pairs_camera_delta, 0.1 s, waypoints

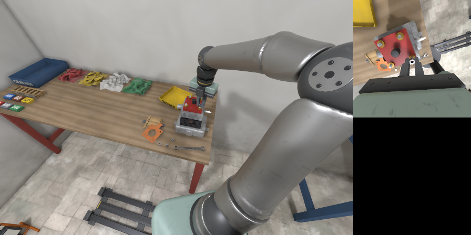R 115 -64 659, 0 67 75, 86 38 -34, 12. Head -10 48. Camera 680, 0 -66 -75

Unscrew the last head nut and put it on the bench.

position x=-1 y=-13 z=-16 rotation rx=+0.0 ry=+0.6 rz=+0.6 grip=-12 | head pan=-0.1 tilt=+0.0
